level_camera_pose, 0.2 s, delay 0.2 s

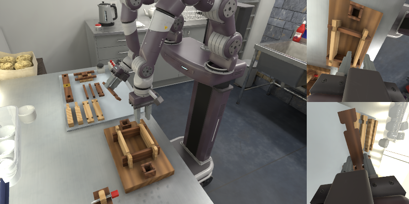R -220 556 908, -62 70 -36, -49 -70 -51, 31. L -25 511 604, 0 100 -1, 86 1 51, 36. Base. Camera 673, 2 58 81, 100 -4 0
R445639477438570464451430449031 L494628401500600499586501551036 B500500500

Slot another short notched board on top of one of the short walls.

R454631453434535433482407469000 L482619414501600500573499569036
